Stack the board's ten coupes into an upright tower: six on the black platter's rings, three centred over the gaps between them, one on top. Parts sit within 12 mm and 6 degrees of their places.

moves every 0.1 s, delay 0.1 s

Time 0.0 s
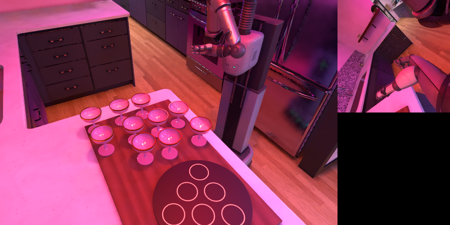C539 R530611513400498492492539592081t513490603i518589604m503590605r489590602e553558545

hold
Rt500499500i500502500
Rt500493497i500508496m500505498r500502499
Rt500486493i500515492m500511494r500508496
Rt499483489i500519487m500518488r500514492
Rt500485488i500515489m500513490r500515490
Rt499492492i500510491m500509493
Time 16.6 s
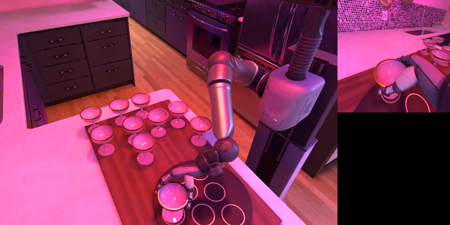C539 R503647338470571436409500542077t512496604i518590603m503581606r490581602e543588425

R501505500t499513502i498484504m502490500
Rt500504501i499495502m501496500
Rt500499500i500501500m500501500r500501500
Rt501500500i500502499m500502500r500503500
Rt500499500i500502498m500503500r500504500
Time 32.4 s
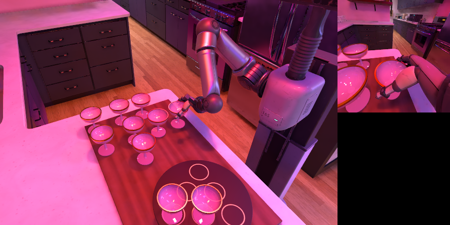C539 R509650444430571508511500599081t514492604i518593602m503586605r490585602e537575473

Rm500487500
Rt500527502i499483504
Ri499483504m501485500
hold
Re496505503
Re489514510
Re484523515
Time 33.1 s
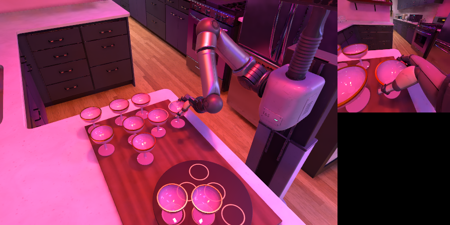C539 R509650444430571508511500599080t514497605i519592602m503587605r490585602e537575473

Re481529518
R502495499e484528518
R504486498e491519515
R509476491500499501500t499524501e499504506
R516469479500496501500
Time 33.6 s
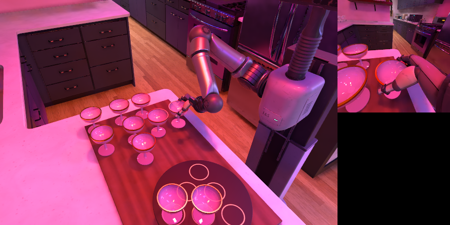C539 R509648444430571508511500599080t514497605i519592602m503587605r490585602e531585480

R523468464500491501500
R527474451500487500500
R529481443500484500500
R530488439500482500500
R530492437500481500500
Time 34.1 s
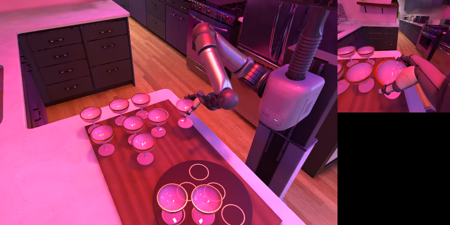C539 R518638427429570497496500600079t513497605i519591602m503586605r490585602e535577466

R530495437500481500500t501522502i498483504e512494449
R529496437500481500500
R529497437500481499500
R528497437500481500500
R529497436500481500500
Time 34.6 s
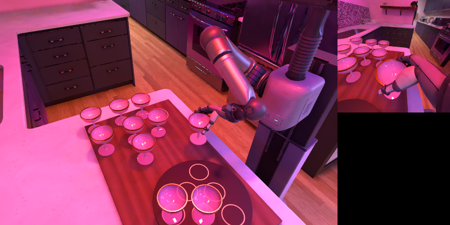C539 R528636403432571481473500596080t513496605i518591602m503586605r490585602e539575449

R529498436500481500500
R529499436499481500500
R528499437499481500500
R528499437499481500500
R528500437500481500500
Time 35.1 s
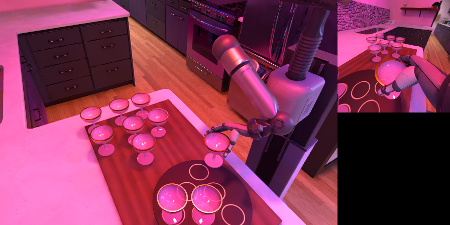C539 R540636377439571464449500586080t513496605i518591602m503586605r490585602e548577431

R528501437500481500500
R526502438500482500500
R525503440499483500500
R521505446499487500500
R515508456e517522475
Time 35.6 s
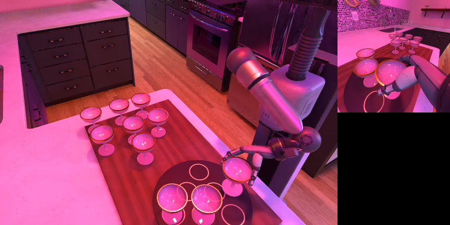C539 R551637351450571450429500570080t513496605i518591602m503586605r490585602e558582417

R508508469e511521480
R503506483e504515488
hold
hold
hold
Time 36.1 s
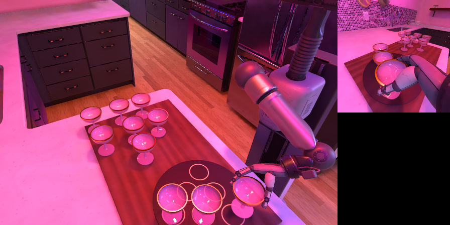C539 R555639338454571447424500565080t513496605i518591602m503586605r490585602e563589410

hold
R500499500500499500500
hold
R494504498t501523502i497484504m502486500
R488510497
R485516496
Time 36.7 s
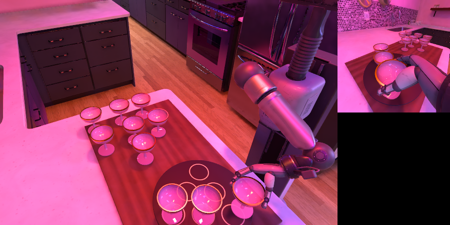C539 R554640337454571446424500565080t513496605i517591602m503586605r490585602e562590410

R488518497
R493517498
R498515499
R500511500
R500507500t500518502i499487503m501489500
